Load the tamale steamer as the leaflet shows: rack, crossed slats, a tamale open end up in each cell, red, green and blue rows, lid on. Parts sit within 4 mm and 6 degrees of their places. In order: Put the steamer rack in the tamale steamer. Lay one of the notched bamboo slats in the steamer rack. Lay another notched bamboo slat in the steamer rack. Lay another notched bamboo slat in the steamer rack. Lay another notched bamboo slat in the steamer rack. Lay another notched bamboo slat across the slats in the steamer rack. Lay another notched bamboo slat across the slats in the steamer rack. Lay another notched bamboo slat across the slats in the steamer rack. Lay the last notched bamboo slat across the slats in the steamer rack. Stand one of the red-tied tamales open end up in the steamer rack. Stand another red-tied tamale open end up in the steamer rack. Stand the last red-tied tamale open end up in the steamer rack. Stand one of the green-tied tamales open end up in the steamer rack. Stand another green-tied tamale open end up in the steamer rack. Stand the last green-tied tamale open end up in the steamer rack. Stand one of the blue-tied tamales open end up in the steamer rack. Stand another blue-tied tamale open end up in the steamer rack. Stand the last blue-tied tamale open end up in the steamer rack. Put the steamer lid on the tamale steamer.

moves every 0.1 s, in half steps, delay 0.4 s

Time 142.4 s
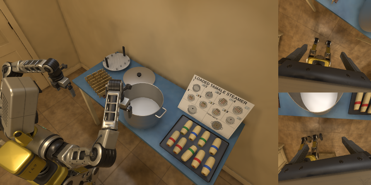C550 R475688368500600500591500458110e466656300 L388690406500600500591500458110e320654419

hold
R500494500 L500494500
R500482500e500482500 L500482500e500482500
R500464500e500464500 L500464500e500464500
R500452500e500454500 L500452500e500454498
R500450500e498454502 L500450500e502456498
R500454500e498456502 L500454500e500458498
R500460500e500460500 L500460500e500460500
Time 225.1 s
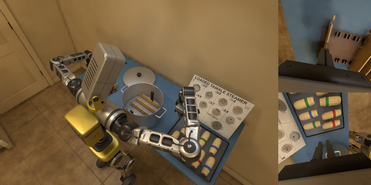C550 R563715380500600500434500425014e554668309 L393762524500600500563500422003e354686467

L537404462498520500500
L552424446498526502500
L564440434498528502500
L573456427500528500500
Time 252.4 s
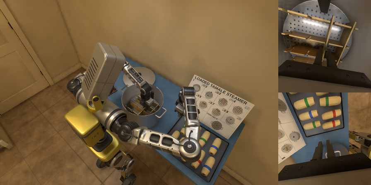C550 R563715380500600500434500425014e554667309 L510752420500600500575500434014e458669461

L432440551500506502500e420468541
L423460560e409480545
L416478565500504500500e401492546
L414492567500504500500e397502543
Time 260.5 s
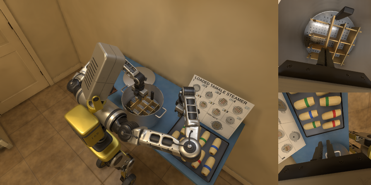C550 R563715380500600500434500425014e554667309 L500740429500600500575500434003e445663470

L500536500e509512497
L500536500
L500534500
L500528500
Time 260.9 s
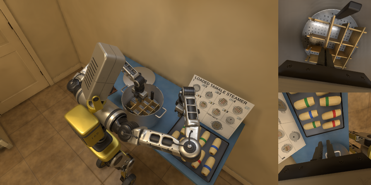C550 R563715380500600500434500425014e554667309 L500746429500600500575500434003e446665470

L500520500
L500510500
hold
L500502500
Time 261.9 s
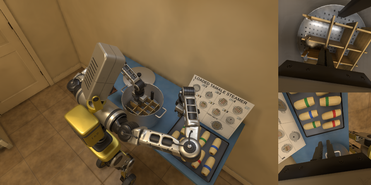C550 R563715380500600500434500425014e554667309 L500755429500600500575500434014e449670470

L500476500
L500450502
L495420503
L488402508e467446505
L477398518500502502500e452444510
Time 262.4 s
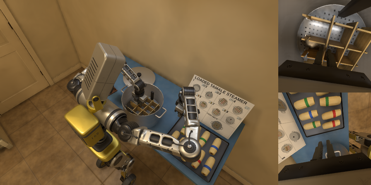C550 R563715380500600500434500425014e554667309 L500755429500600500575500434014e449670470

L462406530500504502506e438452516
L444426543500506500500e421466525
L430446555500506500500e408480531
L420470564e397496533
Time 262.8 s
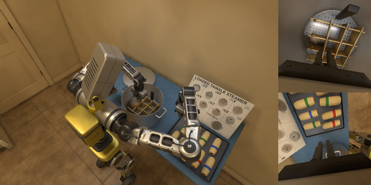C550 R563715380500600500434500425014e554667309 L499739430500600500575500434014e444662471

L416490567500504502500e393508531
L413508569500506502500e392520524
L413516569
L414520567500504502500
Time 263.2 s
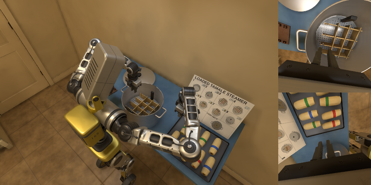C550 R563715380500600500434500425014e554667309 L488723439500600500573500431020e427654476

L414522567502506500500
L414524567
L416522567500504502500
L416522567500506502500e403540473
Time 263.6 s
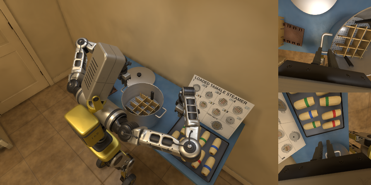C550 R563715380500600500434500425014e554667309 L467723455500600499570499429020e397660482

L415522569e408542466
L413520569502504500500e413546461
L414522567502504502500
L416522567502506502500
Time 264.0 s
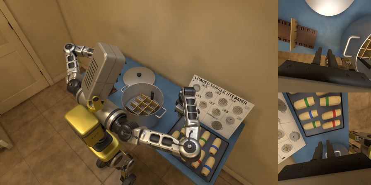C550 R563715380500600500434500425014e554667309 L451727468500600499568499426020e380668480

L418528567
L427548559500504500500
L441568547
L467578529502502500500
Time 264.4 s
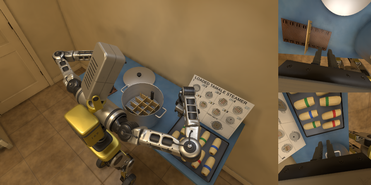C550 R563715380500600500434500425014e554667309 L432732482500600499565499424020e361677472

L488574512
L498550502
L500526500
hold
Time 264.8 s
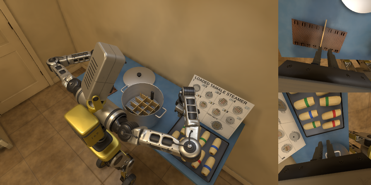C550 R563715380500600500434500425014e554667309 L417742495500600499563499422020e351684464

hold
hold
hold
L502516500
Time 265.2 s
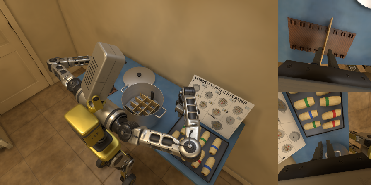C550 R563715380500600500434500425014e554667309 L415754496500600500562500422020e351685465

L504532501
L502536500
L500528502
L500522500
L500516500
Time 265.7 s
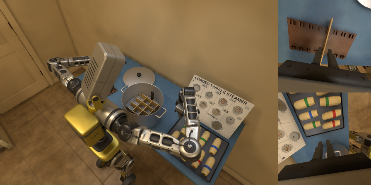C550 R563715380500600500434500425014e554667309 L415755496500600500562500422020e352685465

L500508500
L500502500
hold
L500500500500500500480
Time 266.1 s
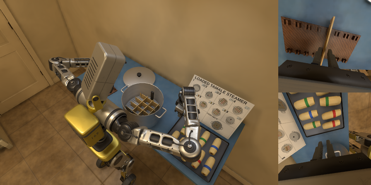C550 R563715380500600500434500425014e554667309 L415761496500600500562500422020e353685466

hold
hold
hold
L500488500
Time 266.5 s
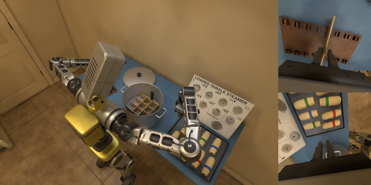C550 R563715380500600500434500425014e554667309 L415763496500600500562500422015e353685467

L500466500
L502438498
L505412495
L516398489500498502500
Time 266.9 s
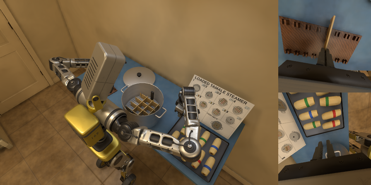C550 R563715380500600500434500425014e554667309 L415762496500600500562500422003e353685466

L530398477500496502500
L549410464500496500500
L563428450498496500500
L575444442498494500500
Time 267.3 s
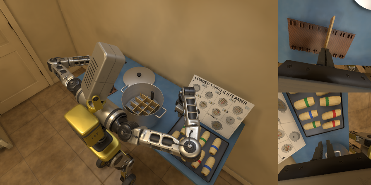C550 R563715380500600500434500425014e554667309 L416747495500600500562500422003e351684465

L582454437500494500500e562452541
L584462435500494500500
L584462435500494500500
L584464433498496500500
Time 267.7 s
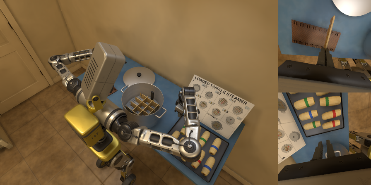C550 R563715380500600500434500425014e554667309 L427729487500600500565500424003e359679471

L584464435498496500500
L584464435498494498500e597446514
L584464433498494498500e601446505
L584464433498494500500e602450497
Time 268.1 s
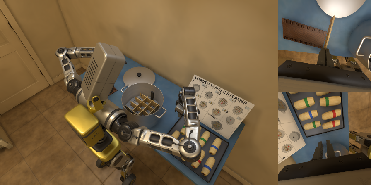C550 R563715380500600500434500425014e554667309 L443721474499600501568501427003e371670478

L584464435500494500500e603456489
L586466435500496498500e601458481
L586470433498496498500
L584488433498494498500
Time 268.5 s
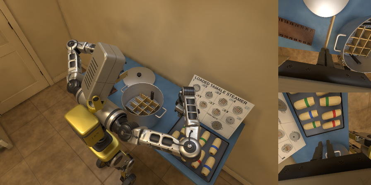C550 R563715380500600500434500425014e554667309 L461714460499600500571501429003e393659481

L582516435
L570548447500498500500
L549580464e567522485
L528594480e545530496
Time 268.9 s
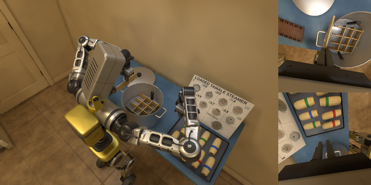C550 R563715380500600500434500425014e554667309 L480706446499600500574500432003e415650477

L512592492e528536505
L502570498500500498500
L500540500
L500516500
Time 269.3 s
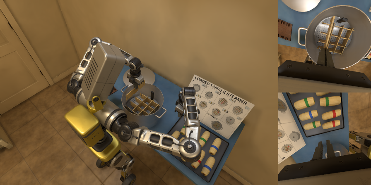C550 R563715380500600500434500425014e554667309 L494715434499600500575501434003e434651472

L500506502
hold
hold
hold
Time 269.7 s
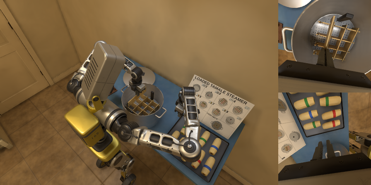C550 R563715380500600500434500425014e554667309 L496730432500600500575500434003e439657472

L479512517
L462526532
L465532529
L479528517
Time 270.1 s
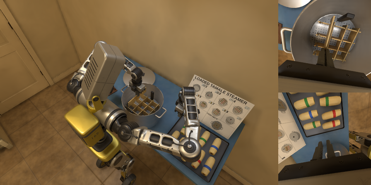C550 R563715380500600500434500425014e554667309 L496731433500600500575500434003e439658472

L493524507
L498524502
L500524500
L500522500e506504499
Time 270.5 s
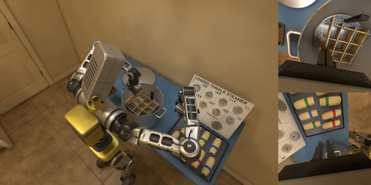C550 R563715381500600500434500425014e554667309 L489737438500600500575500434003e433661477

L502524500
L500528500
L500532500
L500534500
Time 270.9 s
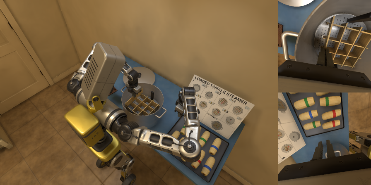C550 R563715380500600500434500425014e554667309 L489742438500600500575500434003e434663477

L500534500
L500532500
L500526500
L498518500
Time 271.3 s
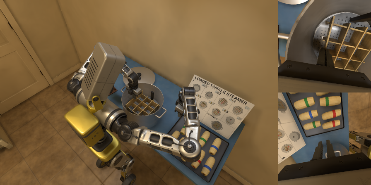C550 R563715380500600500434500425014e554667309 L489749438500600500575500434003e435666477

L500508500
hold
hold
L500500500
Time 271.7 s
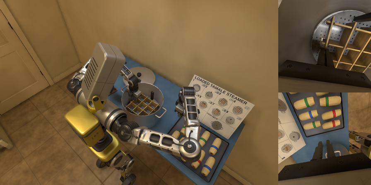C550 R563715380500600500434500425014e554667309 L489754438500600500575500434003e437669477

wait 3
R497524491500522500538 L500500500500500500511
R497550483500544500500 L500498500
R495558479500556500500 L500480500
R495554481500562500500 L502458498498500498500
R495552481500566500500 L505430495493500493500
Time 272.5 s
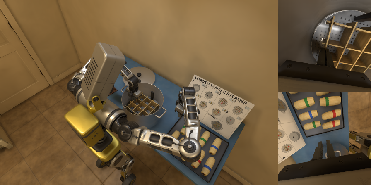C550 R563715380500600500434500425014e554667309 L489754438500600500575500434003e437669477

R497552481500568500500 L512408490486500485540
R495552481500566500500 L523398484480500476540e447470511
R495550483500566500500e493528483 L535398475475500469516e449482512
R495550481500566500500 L544402467471500467500e462492508
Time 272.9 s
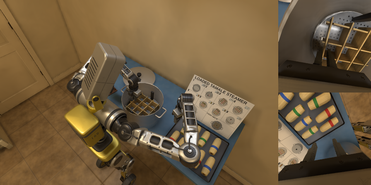C550 R562726377500600500410500455052e553673305 L489750438500600500575499434014e435667478

R497552481500566500500 L551406460471500469500
R496552485500566500500 L560410455471500467500
R498554488500564500500 L565414452471498467500
R499562492500550500500 L565416450471500467500
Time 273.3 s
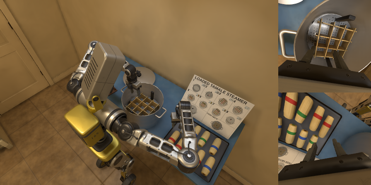C550 R561737373500600500400500504052e552678301 L494729435517598486573478436060e425662480

R499564496500534500500 L565416452471500469500e519502495
R498548498500516500500 L558424457479500478500e526492490
R500526500 L549436464488500486500
R500510500 L533458475
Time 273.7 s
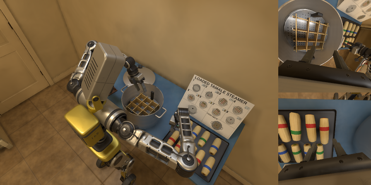C550 R561751369500600500416500555052e551682299 L508707424542583464563445445060e424663481

L516478489
L505490497
hold
hold
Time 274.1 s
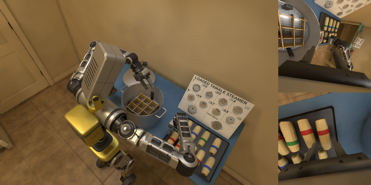C550 R560759369499600500423500563052e552683300 L519693416553571454554430453060e429661479

hold
R500520500
R498540502e507512509 Le500500500
R498546502
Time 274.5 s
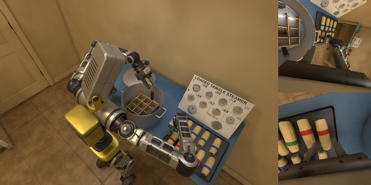C550 R560759369500600500422500563052e552683300 L521690414553571453553429454060e431660477

R500540500
R502528500 L500500500
R500520500
hold
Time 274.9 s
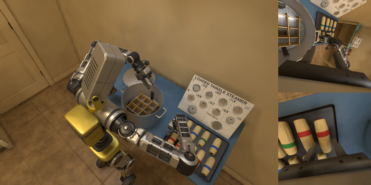C550 R560765369499600500422500563052e552684302 L521690414553571453553429454060e431660477

hold
R500500500
R500500500500500498496
hold
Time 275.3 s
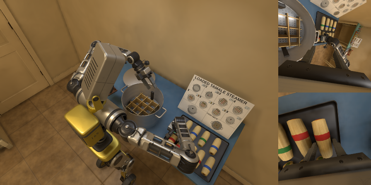C550 R560771369499600500422500563052e554685304 L521690414553571454553429454060e431660477

R498500498500500500496
hold
R500500500500500500496
hold
R500500500500500500496
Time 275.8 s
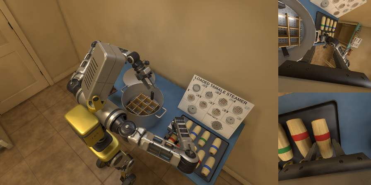C550 R560771369500600500422500563043e554685304 L521690414553571453553429454060e431660477

hold
R500500500500500500496
hold
hold
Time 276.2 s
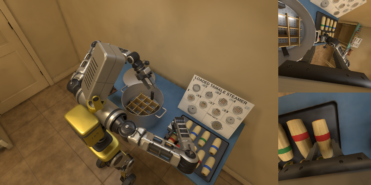C550 R560771369500600500422500563041e554685304 L521690414553571453553429454060e431660477

R500474500
R500446502502502502500
R499420506505514507500
R495406507508528512500
R488406512509544518500
R483416517512554524500
R480424525511556528500
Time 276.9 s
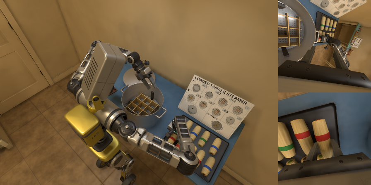C550 R560763369499600501424499564041e551684300 L521690414553571453553429454060e431660477

R477426531509558530500
R472428536506556534500
R467430541504556535500 L500500500
R464436547502554537500
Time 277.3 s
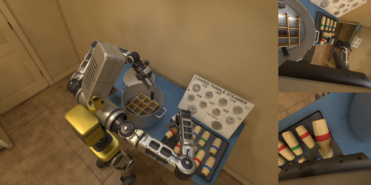C550 R557744372487598512451483586041e548684295 L521690414553571453553429454060e431660477

R461440550500554538500
R458444554497552540500
R456448555497550542500
R456450557495548544500
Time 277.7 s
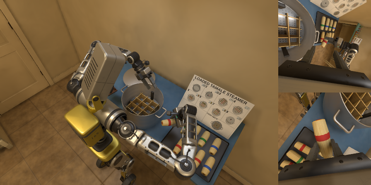C550 R551728380471592525496473596041e550682297 L521690414553571453553429454060e431660477

R456450557493546543500e510482522
R456452555491540539500e512478526
R461458548493530531500
R474472532497516520500
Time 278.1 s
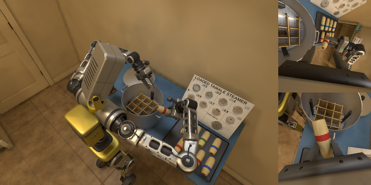C550 R542717392456582538540480590041e552680302 L521690414553571454553429454060e431660477

R487484518
R495494507
hold
hold
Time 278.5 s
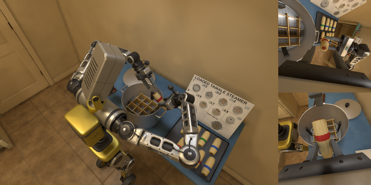C550 R534708402448572545564498577041e554677306 L521690414553571453553429454060e431660477

L512516490
L524532480
L528538476
L526532480
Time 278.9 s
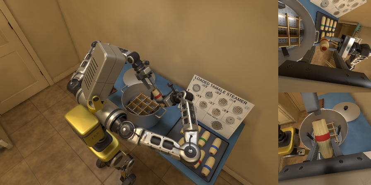C550 R532706405446570546565500576041e555676308 L521690414553571453553429454060e431660477

L517524485
L510514490
L507506495
hold
